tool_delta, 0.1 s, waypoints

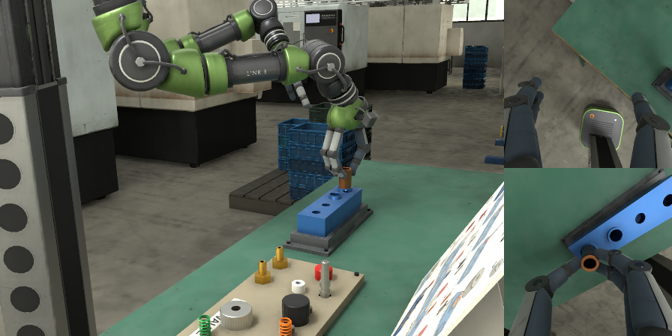R 188 289 1035, -2 100 -3, -86 -3 -51, 17, tips 0 -16 145, 12 18 147, -12 16 146. L 122 178 1345, 37 93 7, 9 4 -100, 126, tips 0 75 145, 12 -74 147, -12 -74 147. Base. Camera 397, -1 26 97, 100 3 0

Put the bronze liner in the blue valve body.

R500500507500500500486t500512496i500489496m500490496 L500501500499499501500 B500500500
